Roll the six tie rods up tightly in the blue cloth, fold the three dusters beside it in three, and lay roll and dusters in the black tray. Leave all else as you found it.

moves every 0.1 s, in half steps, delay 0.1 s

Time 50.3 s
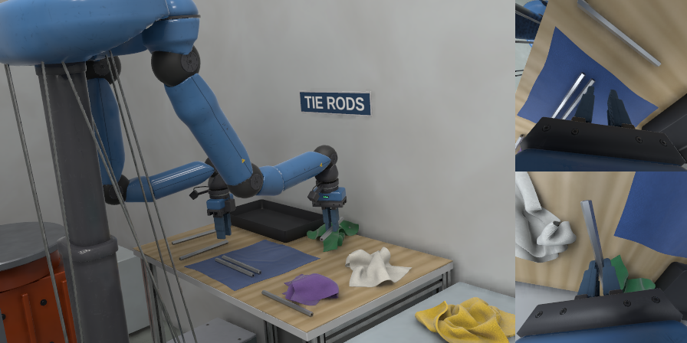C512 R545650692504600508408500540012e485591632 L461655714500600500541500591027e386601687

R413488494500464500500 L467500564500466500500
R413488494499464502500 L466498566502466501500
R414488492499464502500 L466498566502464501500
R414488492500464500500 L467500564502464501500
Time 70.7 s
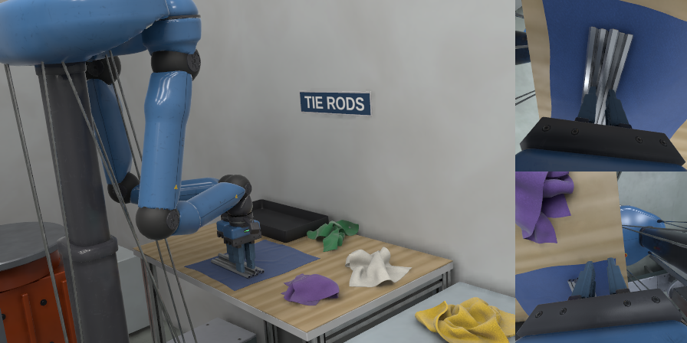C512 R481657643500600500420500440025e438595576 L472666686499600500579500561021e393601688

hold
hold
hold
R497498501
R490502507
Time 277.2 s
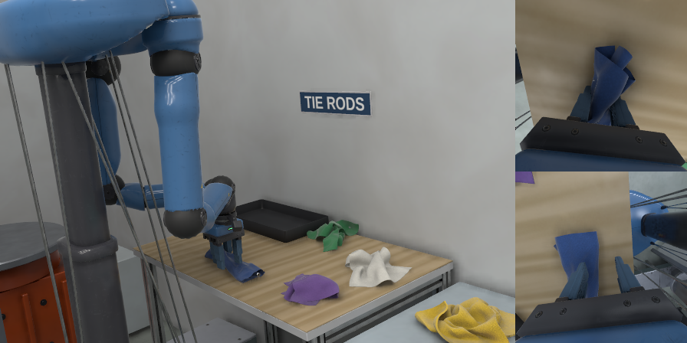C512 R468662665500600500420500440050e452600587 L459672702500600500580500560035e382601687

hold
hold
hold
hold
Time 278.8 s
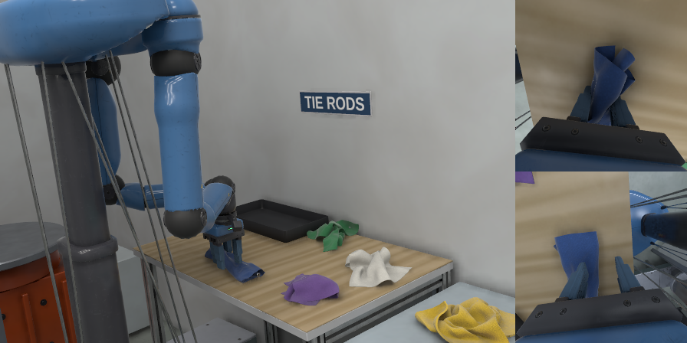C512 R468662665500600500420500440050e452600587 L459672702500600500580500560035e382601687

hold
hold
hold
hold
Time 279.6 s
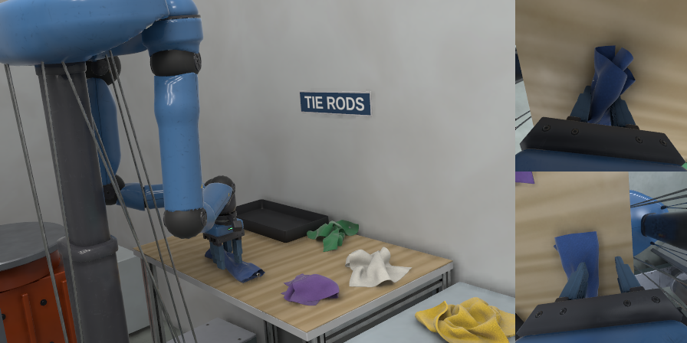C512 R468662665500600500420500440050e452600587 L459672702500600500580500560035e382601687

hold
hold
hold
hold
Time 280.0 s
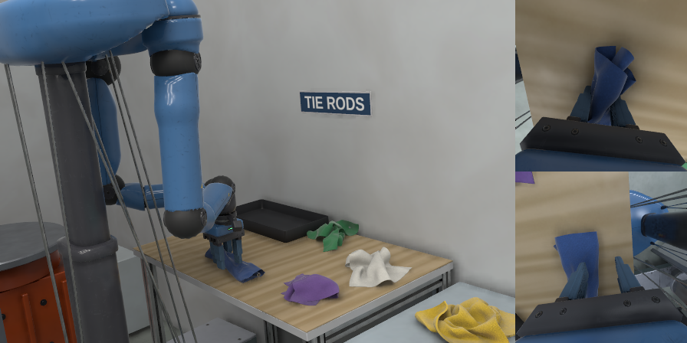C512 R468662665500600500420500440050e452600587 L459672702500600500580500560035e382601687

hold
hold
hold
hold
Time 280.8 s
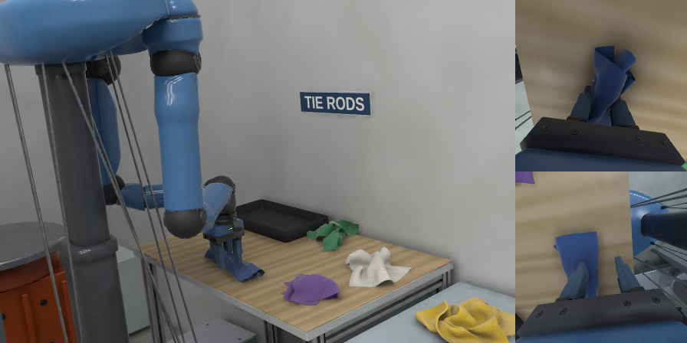C512 R468662665500600500420500440050e452600587 L459672702500600500580500560035e382601687

hold
hold
hold
hold
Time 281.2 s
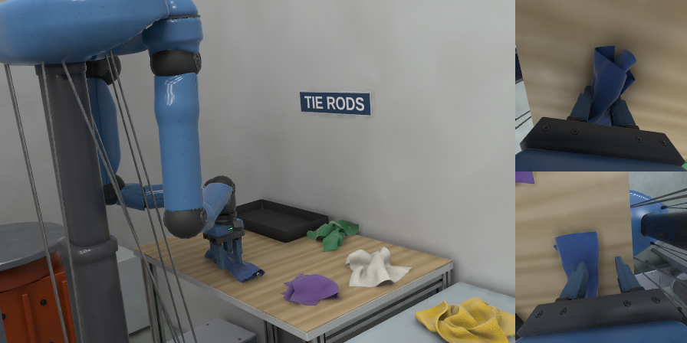C512 R468662665500600500420500440050e452600587 L459672702500600500580500560035e382601687

hold
hold
hold
R497500497500500500496
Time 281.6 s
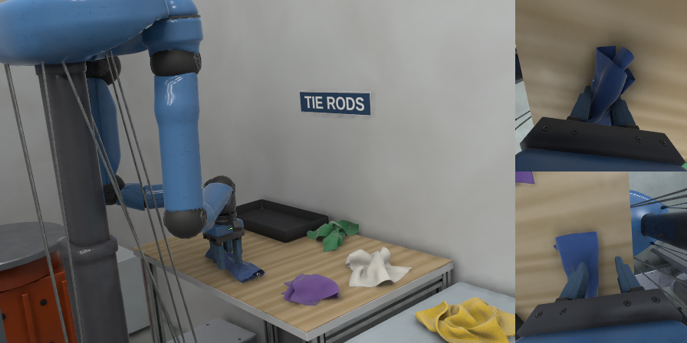C512 R468662665500600500420500440050e452600587 L459672702500600500580500560035e382601687

R494502495500500500492
R494504495
R495506498500500500490
R496510498
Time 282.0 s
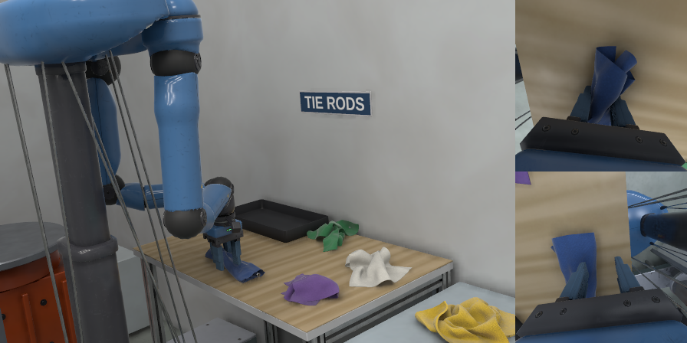C512 R467662664500600500420500440042e452599586 L459672702500600500580500560035e382601687

R498512499
R498514499
R498514499
R500512500
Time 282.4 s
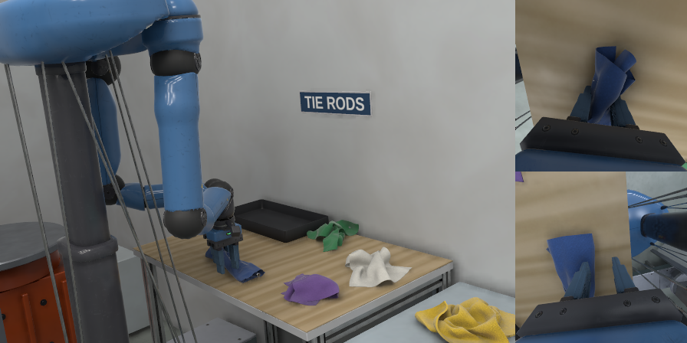C512 R467665664500600500420500440040e452599586 L459672702500600500580500560035e382601687

R500512500
R501514498
R501514498
R499512497
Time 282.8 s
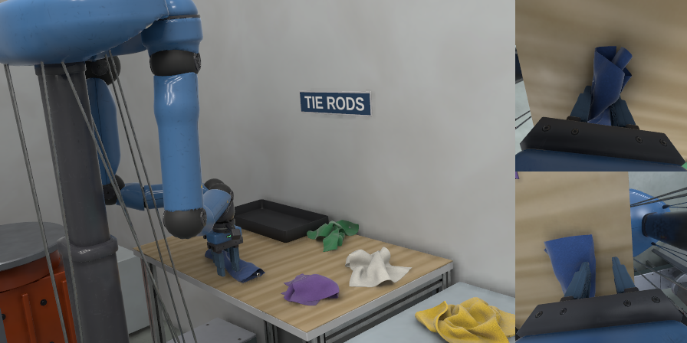C512 R467667664500600500420501440040e452599586 L459672702500600500580500560036e382601687

L501498498
hold
hold
hold
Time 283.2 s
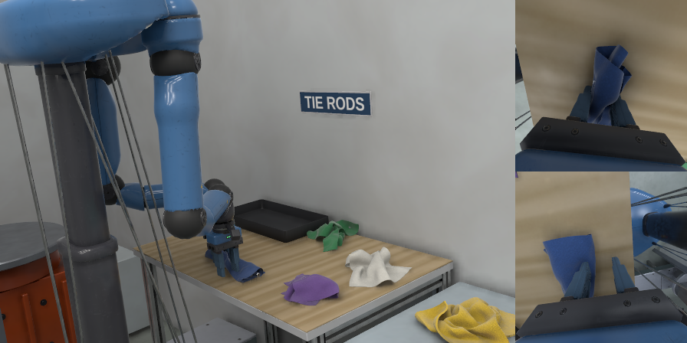C512 R467667664501600501420501440040e452599586 L459672702500600501580500560035e382601687

hold
hold
hold
hold
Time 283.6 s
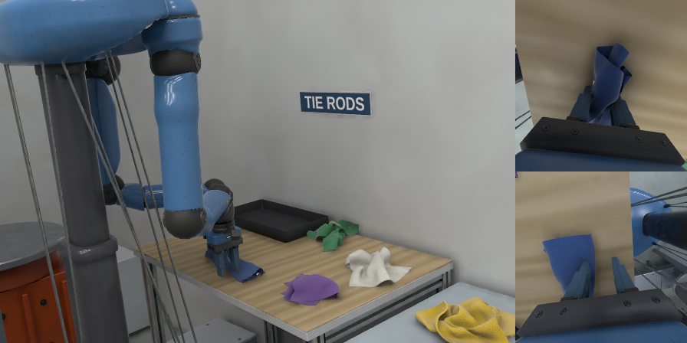C512 R466667664501600501420501440040e452599586 L459672702500600500580500560036e382601687

hold
hold
hold
hold
hold
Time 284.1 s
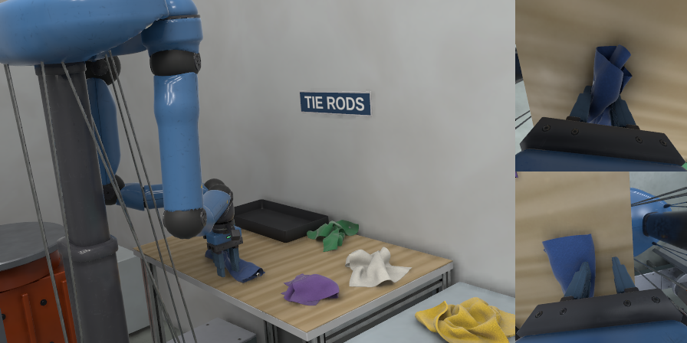C512 R466667664501600501420501440040e452599586 L459672702500600500580500560036e382601687

R500508496497500501505
R502496496
R503482499497500501517
R508476506
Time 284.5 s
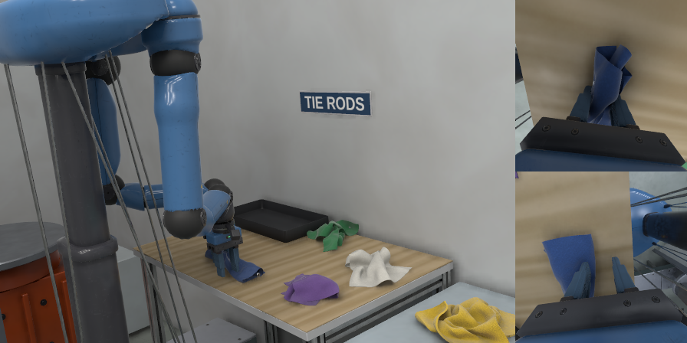C512 R467667664501600501420501440040e452599585 L459672701500600500580500560035e382601687

R516478514497500501519
R523488517
R528496521500500500518
R529500524
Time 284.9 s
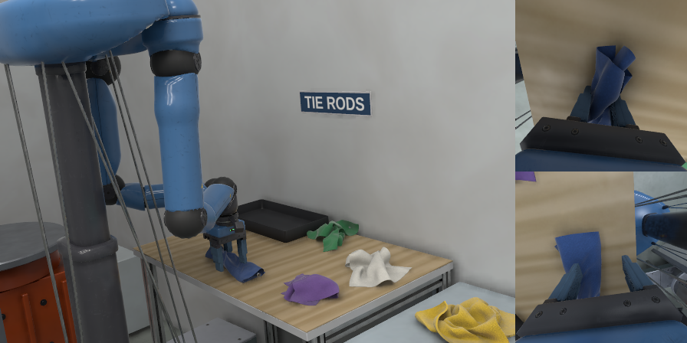C512 R469663666500600500420500440073e452600589 L460672701500600500580500560035e382601687

R526502520500502500505
R520510513
R512518508
R505524504
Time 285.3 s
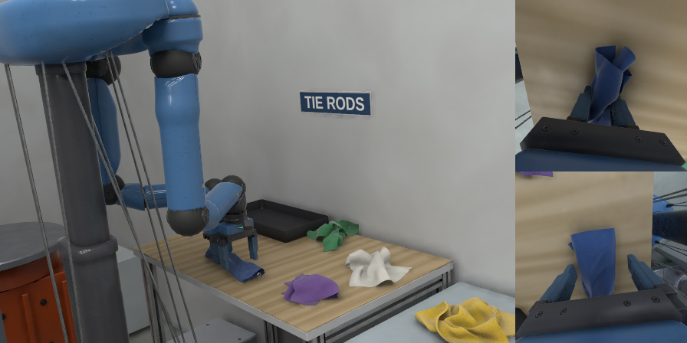C512 R475663671500600500420500440092e453601595 L460672701500600500580500560035e382601687

R502524501
R500524500
R500522500500500500494
R500512500
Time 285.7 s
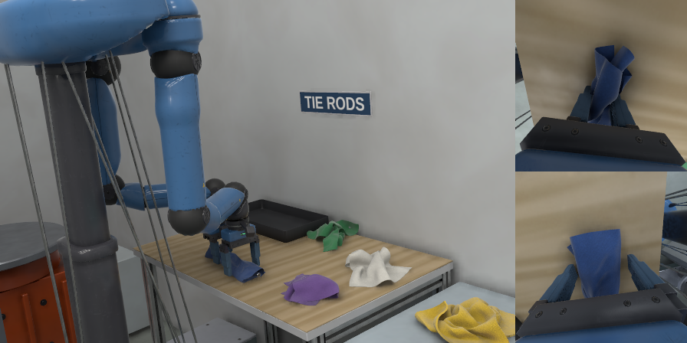C512 R476669672500600500420500440092e453601596 L460672701500600500580500560035e382601687

R500504500500500500488 L498498499
L496498498
R500500500500500500491
L496500498
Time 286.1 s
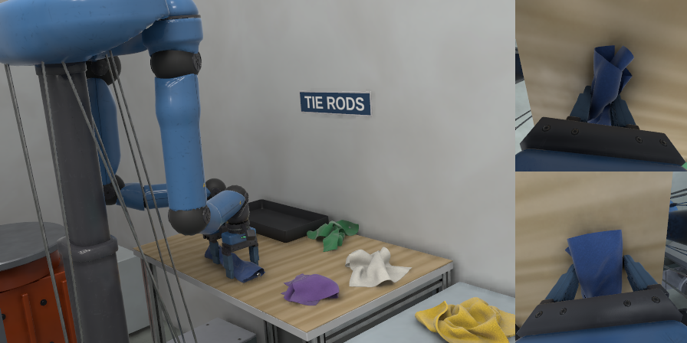C512 R476671672500600500420500440080e453601596 L459672701500600500580500560035e381601687

R498498499500500500494
L497498497
R498500499500500500495
L498500499
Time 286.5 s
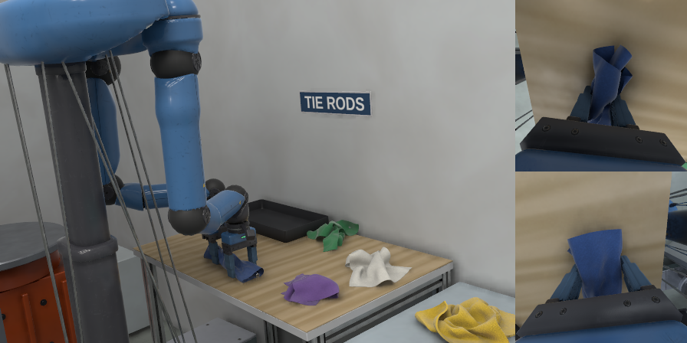C512 R476671672500600500420500440069e453601596 L458672701500600500580500560035e381601687

R498500499500500500494 L496500498
hold
R497500497500500500494 L499498497
hold
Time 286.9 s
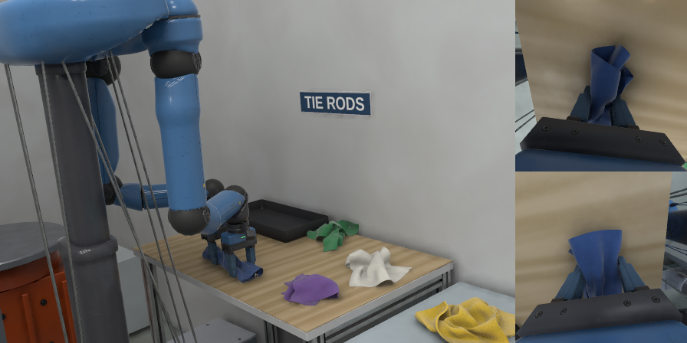C512 R476671672500600500420500440058e453601596 L458672701500600500580500560035e380601686

R498500499500498500494 L500500500
R498498499 L498500499
R497500497500500500494 L498498499
R497500497 L498498499
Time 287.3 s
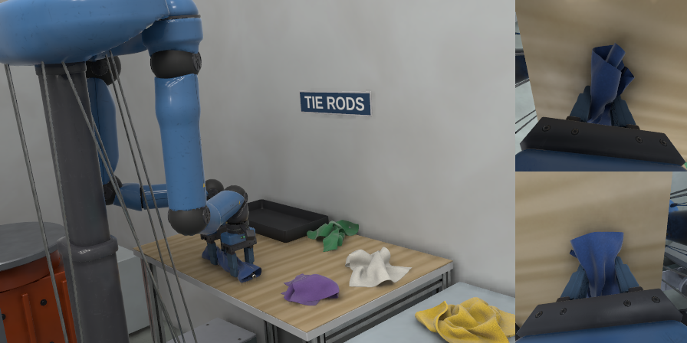C512 R476671671500600500420500440047e453601596 L457672700500600500581500559036e379601686

R495500496500500500496
R495500496 L499500497
R494500495499498502494
L500498500
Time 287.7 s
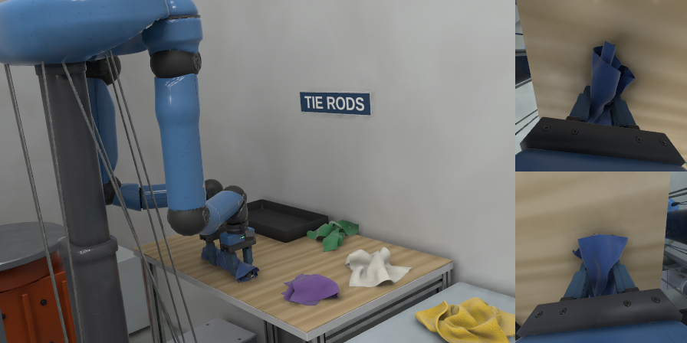C512 R476671671501600501420501441041e453601595 L457672700500600500581500559036e379601686

R494500495497498501492 L500498500
R494500495 L500500500
R494502495 L500500500
R495500496499496502490
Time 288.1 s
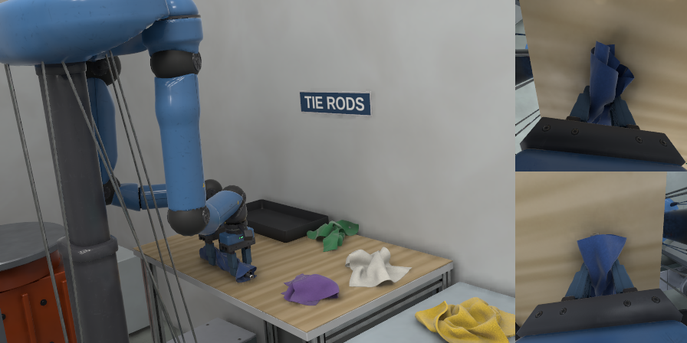C512 R475671671501600500419501441038e453601595 L456672699500600500581501559036e378600686

hold
hold
hold
R496500498
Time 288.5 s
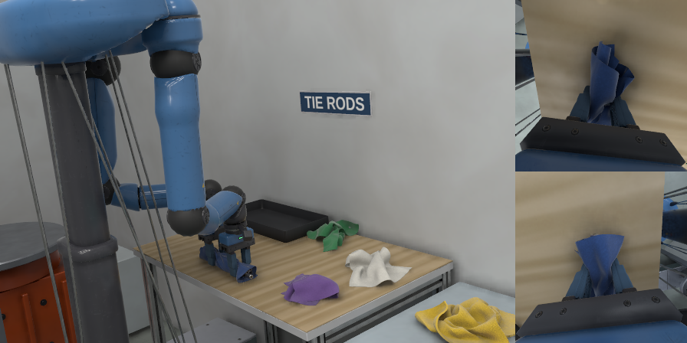C512 R475671670501600500419501441037e453601594 L456672699500600500581501559036e378600686

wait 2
R498500499499496502507 L504498502501498498508
R498500499499496502510 L504498502501498498510
R498500499
R498500499500496500503 L504498502501498498504
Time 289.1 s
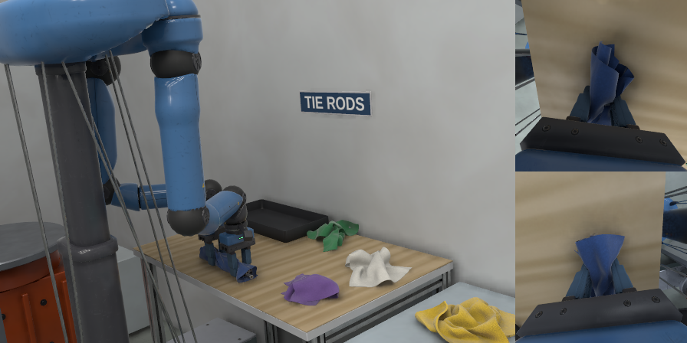C512 R475671671500600500419500441038e453601595 L456672699500600500581500559035e378600686

R498500499500496500500
hold
hold
hold
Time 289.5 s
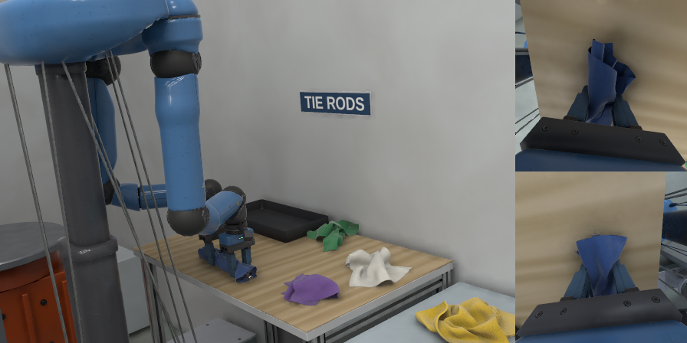C512 R475671670500600500420500440041e453601594 L456671699500600500580500560040e378600686

hold
L500500500500500500503
R500498500500500500503
R500498500500500500505 L500500500500500500506
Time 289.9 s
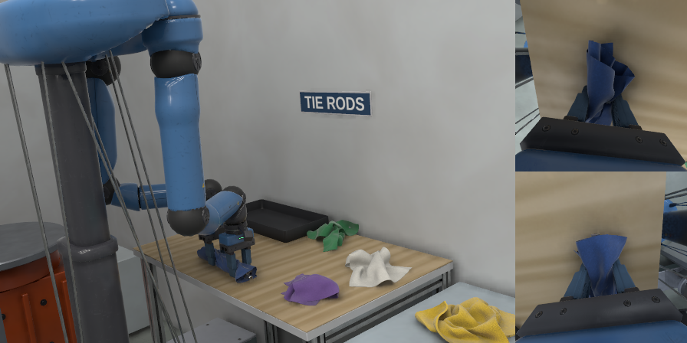C512 R475671670500600500420500440041e453601594 L456671699500600500580500560040e378600686

hold
hold
hold
R500500500500498500503 L500500500500500500503
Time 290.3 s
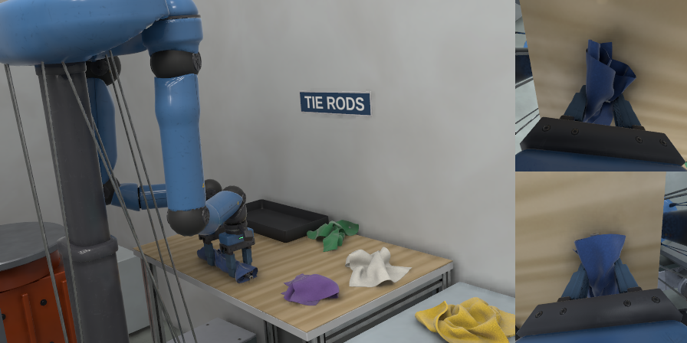C512 R475671670500600500420500440046e453601594 L456671699500600500580500560046e378600686

hold
R500500500500500500503 L500500500500500500503
hold
R500500500500500500504 L500498500500500500504
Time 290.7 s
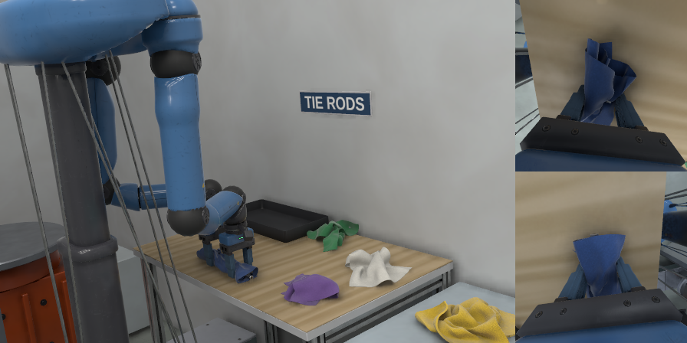C512 R475671670500600500420500440052e453601594 L456671699500600500580500560052e378600686

hold
R500500500500500500504 L498500499500500500504
hold
R500498500500500500505 L500500500500500500505
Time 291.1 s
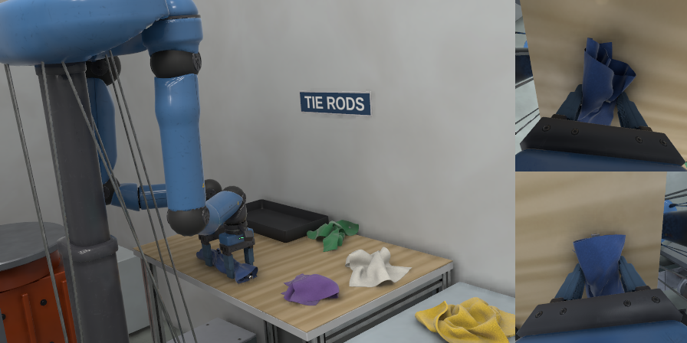C512 R475671670500600500420500440060e453601595 L456671699500600500580500560060e378600686

hold
R500500500500500500505 L500500500500500500505
hold
R500500500500500500506 L500498500500500500506
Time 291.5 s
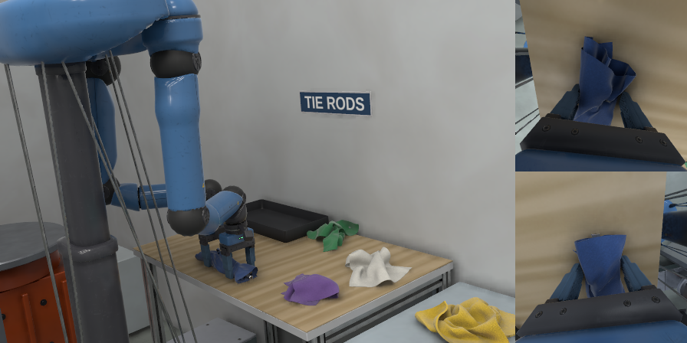C512 R475671670500600500420500440070e453601595 L456672699500600500580500560070e378600686

hold
L500500500
hold
hold
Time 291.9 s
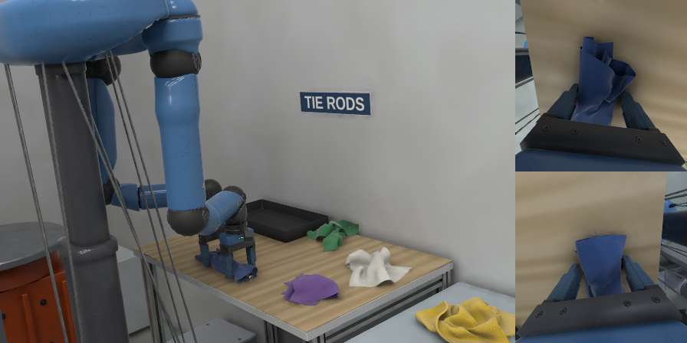C512 R475671670500600500420500440076e453601595 L456671699500600500580500560076e378600686

hold
hold
hold
hold
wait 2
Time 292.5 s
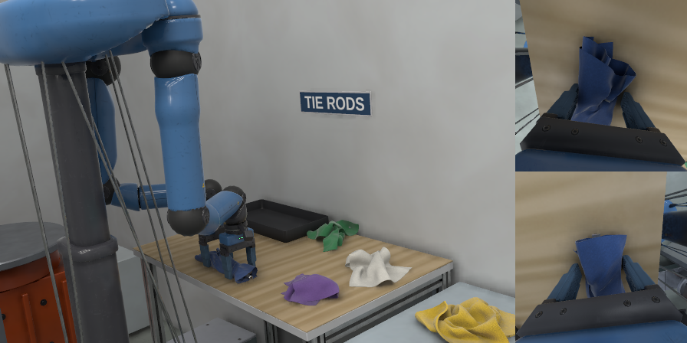C512 R475671670500600500420500440076e453601595 L456671699500600500580500560076e378600686

hold
hold
hold
hold
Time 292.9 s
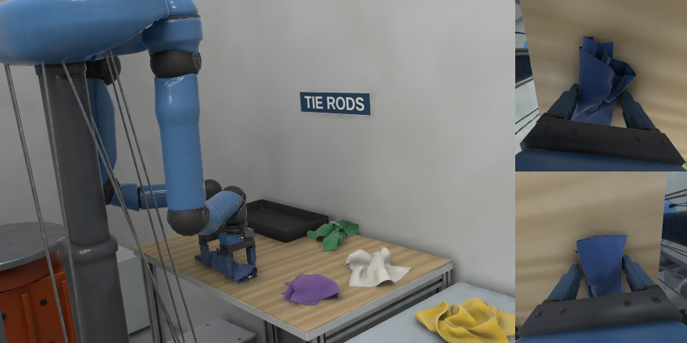C512 R475671670500600500420500440076e453601595 L456671699500600500580500560076e378600686

hold
hold
R500486500 L500486500
R500472500 L502472501500500500497
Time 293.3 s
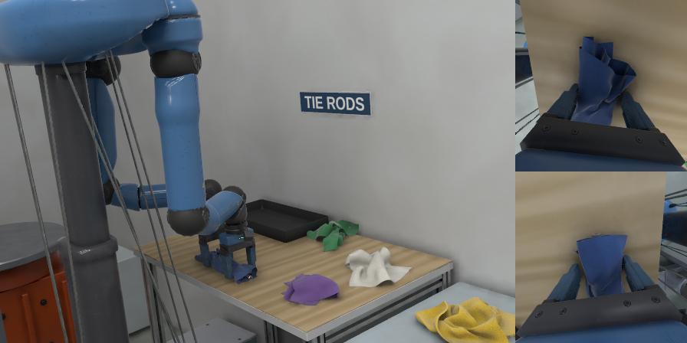C512 R475671670500600500420500440076e453601595 L456671699500600500580500560076e378600686

R498468499 L502466501500500500497
R500470500500500500483 L504468502499500502494
R505476504497500503500 L510478502498500504500
R511486509496500505465 L516486503496500505494
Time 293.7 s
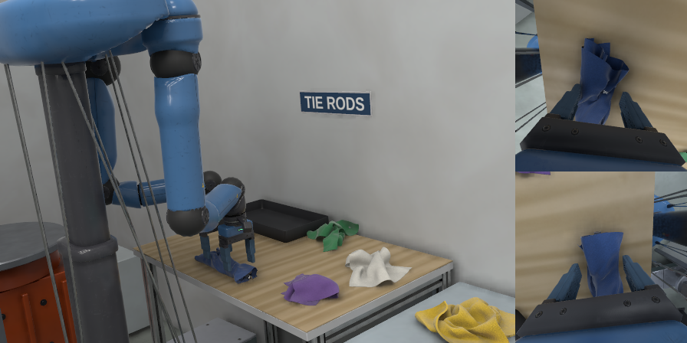C512 R475665670500600500420500440076e453601594 L457665699500600500580500560071e378600686

R516496514495500506500 L520496504495500506500
R518502514494500508460 L524500506495500506494
R519502517495500506473 L525502507495500506500
R518502514495500506472 L524500506494500508494
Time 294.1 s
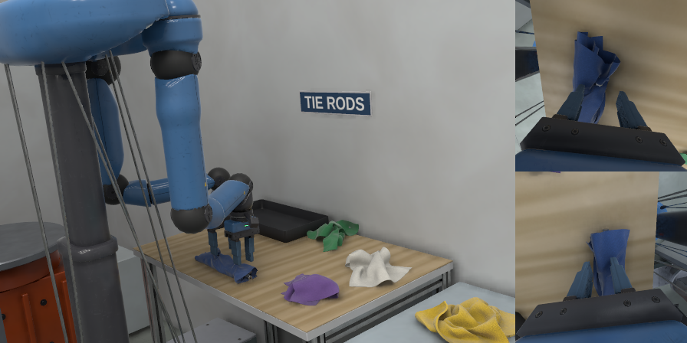C512 R478663673495600496420493440027e454601600 L462663701495600496580506560059e385601687

R516502514494500508500 L523502503494500508500
R514504513495500506500 L520504504495500506494
R511510509497500503500 L515508505
R506516505 L508514501499500502494
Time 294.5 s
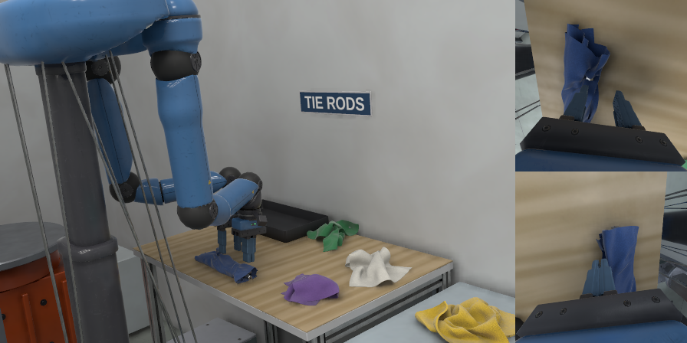C512 R482664677490599492421487440003e457601607 L466664702490599492580513559047e394601689

R502518501 L503520499
R498518499 L500520500500500500494
R499518497 L498520499
R498518499 L498518499500498500494
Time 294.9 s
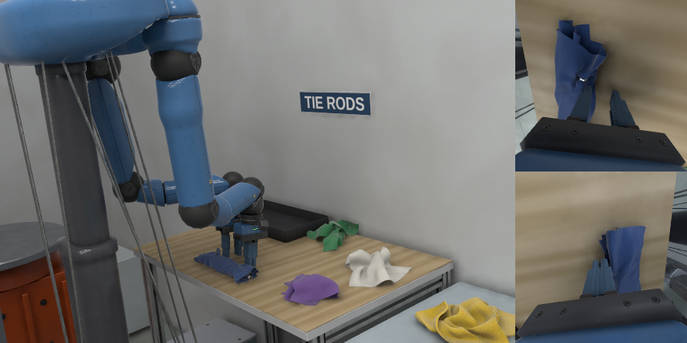C512 R482668677490599491421486440003e458601609 L467668702489599491579514559035e396601690

R494512495 L494512495
R489504491 L489504491500500500494
R487500490 L485502489
R487498490 L485500489500500500494
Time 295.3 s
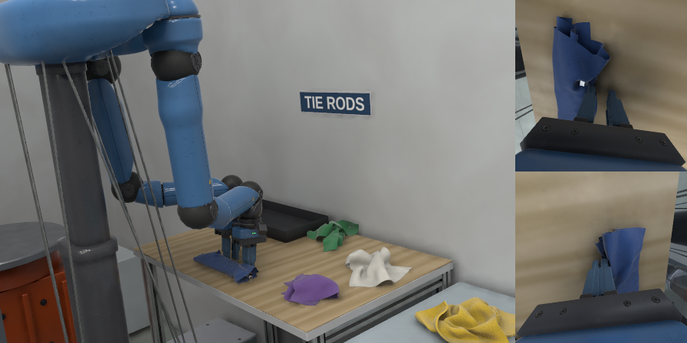C512 R481671676490599491421487440003e457601607 L466671701489599491579514560023e395601689

R488502492 L491504491
R494506495 L495506496500500500494
R498508499499500502500 L496508498
R500508500 L498510499500500500497
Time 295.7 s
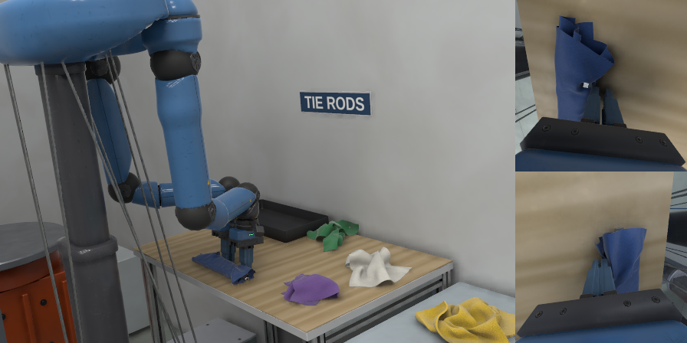C512 R479671674490599491421487440003e456601606 L464671699489599491579514560010e393601689

hold
R499504497500500500497
hold
hold
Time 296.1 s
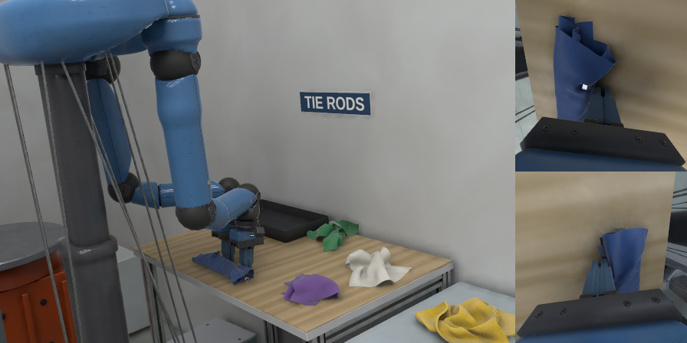C512 R479672674489599492421486440003e456601606 L464672699489599492579514560005e393601689

R499504497498500499509
L500504500500500500504
R500504500 L500504500500500500504
L500504500498500499504
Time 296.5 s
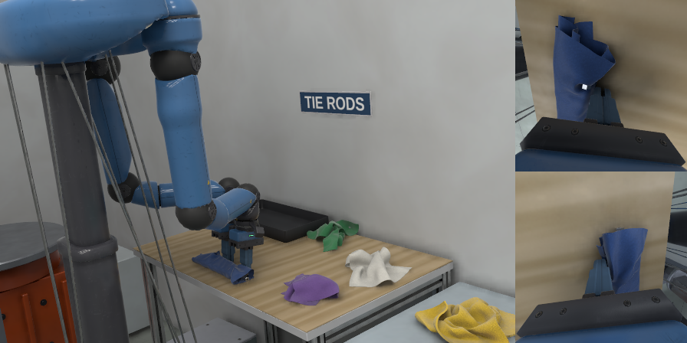C512 R479672674489599491421486440000e456601606 L464672699489599492579514560005e393601689

R502504501
hold
hold
R502502501
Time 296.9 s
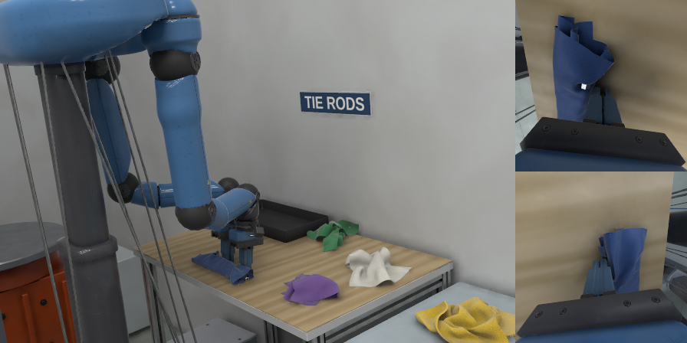C512 R479672674489599491421486440001e456601606 L464672699489599491579514560007e393601689

R506494505503500497500 L505496504501500498503
R514486508505500494500 L508490506504500495503
R517478505505500494500 L510484507505500494503
R519472502505500494500 L510480502506500492505
